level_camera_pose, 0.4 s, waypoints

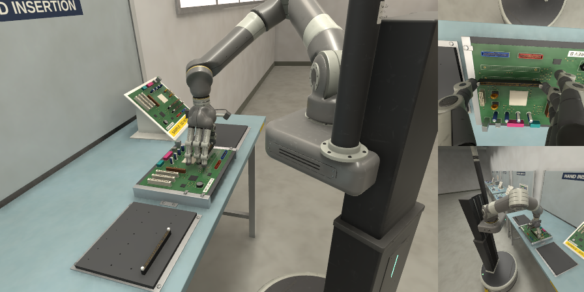R -79 492 962, 0 100 0, -31 0 -95, 132, tips 0 -81 176, 30 96 176, 0 74 179, -30 95 177. Base. Camera 575, -3 45 89, 100 6 0
R480623490500600500469500405132t500500500i500500500m500500500r500500500 B500500500

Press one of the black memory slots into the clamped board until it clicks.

R480625491500600500469500405118t500512503m500480502
